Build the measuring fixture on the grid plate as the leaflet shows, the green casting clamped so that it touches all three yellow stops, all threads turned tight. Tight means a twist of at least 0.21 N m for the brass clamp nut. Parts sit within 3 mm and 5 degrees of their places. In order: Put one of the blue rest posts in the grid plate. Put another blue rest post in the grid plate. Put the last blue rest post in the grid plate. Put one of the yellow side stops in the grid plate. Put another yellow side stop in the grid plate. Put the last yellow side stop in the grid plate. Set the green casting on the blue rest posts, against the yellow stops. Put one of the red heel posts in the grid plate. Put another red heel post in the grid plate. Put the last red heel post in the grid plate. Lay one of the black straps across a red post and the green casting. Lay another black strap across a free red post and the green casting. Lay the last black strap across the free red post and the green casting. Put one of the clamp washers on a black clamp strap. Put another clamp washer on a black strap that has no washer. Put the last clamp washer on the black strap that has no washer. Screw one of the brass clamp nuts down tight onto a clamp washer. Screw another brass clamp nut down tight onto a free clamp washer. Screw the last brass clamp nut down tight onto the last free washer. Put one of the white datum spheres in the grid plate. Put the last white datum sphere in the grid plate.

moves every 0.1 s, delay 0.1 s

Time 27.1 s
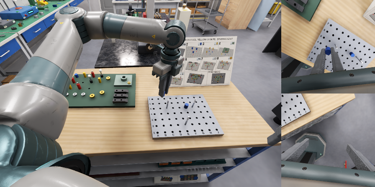C545 R608589281500600500586500449128e660535216 L532606352499600500574501567018e449536369 E531545

L561526469
L554535472
L544543477
L531545484
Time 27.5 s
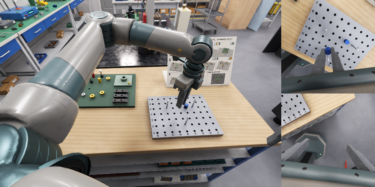C545 R608589281500600500586500449128e660535216 L550617344499600500574501567018e470541368 E531545

L518540490
L508530495
hold
hold
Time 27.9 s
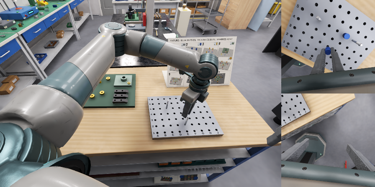C545 R608589281500600500586500449128e660535216 L555628341500600500574500567018e475548368 E531545

hold
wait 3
L498500500
L497500500
hold
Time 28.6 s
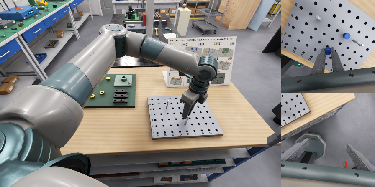C545 R608589281500600500586500449128e660535216 L555628341500600500574500567018e475548368 E531545

L497500500
hold
hold
hold
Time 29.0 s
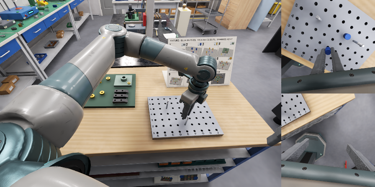C545 R608589281500600500586500449128e660535216 L555629341500600500574500567018e475549368 E531545

hold
L498499501
L497501501
L497503501
L497505500
L498506500
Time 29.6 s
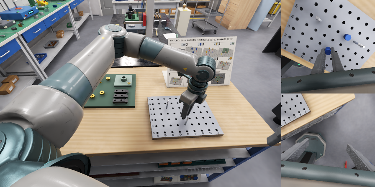C545 R608589281500600500586500449128e660535216 L554630342500600500574500567018e475549368 E531545

L499507500
L499507500
L499507499
L498507500
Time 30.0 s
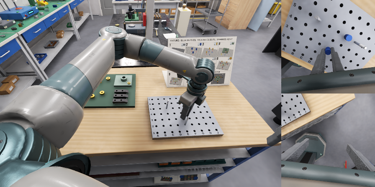C545 R608589281500600500586500449128e660535216 L554632342500600500574500567018e475551368 E531545

L498507500
L498506500
hold
hold
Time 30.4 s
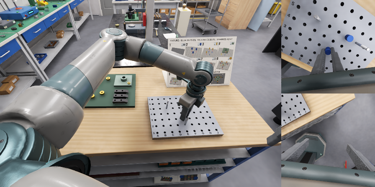C545 R608589281500600500586500449128e660535216 L554634342500600500574500567018e475552368 E531545

L498502500500500500516
hold
hold
hold
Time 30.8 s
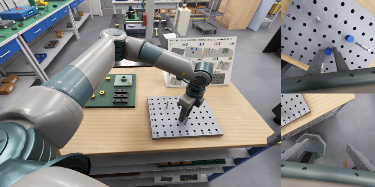C545 R608589281500600500586500449128e660535216 L554635342500600500574500567034e475552368 E531545

L499498499
L499490499
L498478499
L490464504
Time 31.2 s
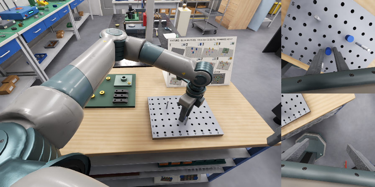C545 R608589281500600500586500449128e660535216 L554633342500600500574500567034e474551368 E531545

L478453510e477469503
L463452519
L450458525
L440469530
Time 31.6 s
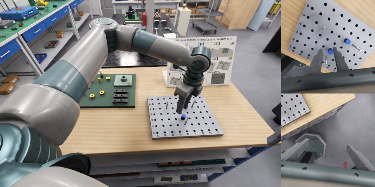C545 R608589281500600500586500449128e660535216 L545618347500600500574499567034e463542369 E531545

L435479533
L432486535
L432491535
L431494535e431501491
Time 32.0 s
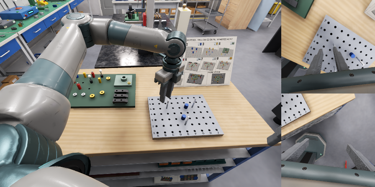C545 R608589281500600500586500449128e660535216 L525613357501600500574500567034e440540369 E531545

L431496535e431500487
L431497535
L431499535
L431499535
